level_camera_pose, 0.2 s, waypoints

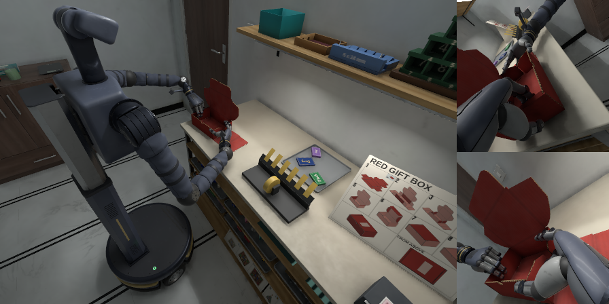R -49 742 1026, -67 10 74, 73 -9 68, 96, tips 21 8 125, 22 114 121, 15 127 120, -11 46 106, -19 34 61. L -176 762 1185, 16 98 -10, -66 18 73, 22, tips 15 -29 125, 24 -65 125, 7 -66 126, -10 -39 65, -22 -39 60. Base. Camera 807, 2 67 74, 100 -2 0
R488685507433510574573491568096t500500500i500500500m500500500r500500500l500500500 L456690546516598490434518573022t500500500i500500500m500500500r500500500l500500500 B500500500

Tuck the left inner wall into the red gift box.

R488687507433510574574496568096t498487499m500500501l500501500 L456697546510599489434515574021t500501499r500497509 B500500499
